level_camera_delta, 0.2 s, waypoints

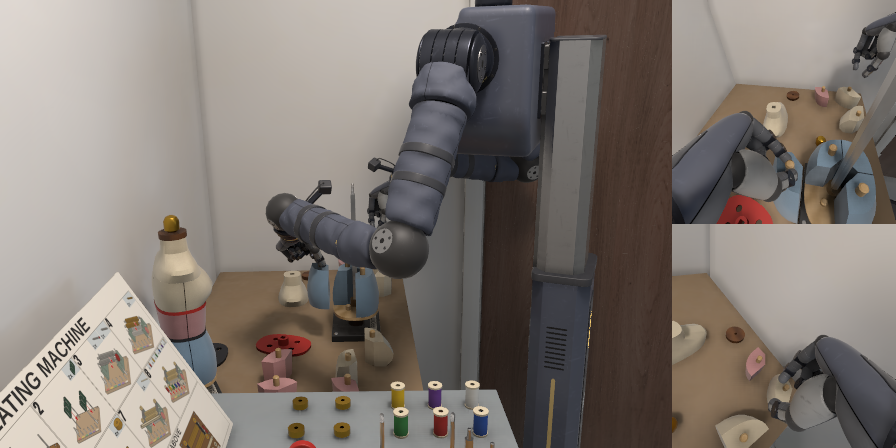R 89 508 1645, -18 98 -11, -43 2 90, 11, tips 15 28 124, 15 65 125, 6 44 74, -10 40 66, -22 39 59. L -55 498 1367, 48 84 25, 46 0 -89, 1, tips 15 -36 124, 16 -58 125, 7 -45 63, -10 -41 57, -22 -41 51. Base. Camera 680, -1 29 96, 100 3 0

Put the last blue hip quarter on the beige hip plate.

R500500500500500500499t500500500i500500500m500500500r500500500l500500499 L529493484500498500499t501493498i501507498m500500500r500500500l500499499 B500500500
